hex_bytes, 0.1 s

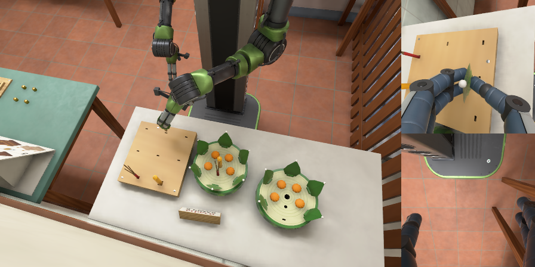R -210 971 821, 0 100 1, -16 1 -99, 126, tips 0 -75 146, 12 74 147, -12 74 147. L -207 795 430, -55 80 -24, 20 40 89, 1, tips 0 9 144, 12 -8 146, -12 -9 147. Base. Camera 1713, -8 90 43, 100 9 0

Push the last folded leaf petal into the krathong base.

80080080080080080000080080080080080080080080080079A7117968776F770FFFF800800800800800800800800800800800800
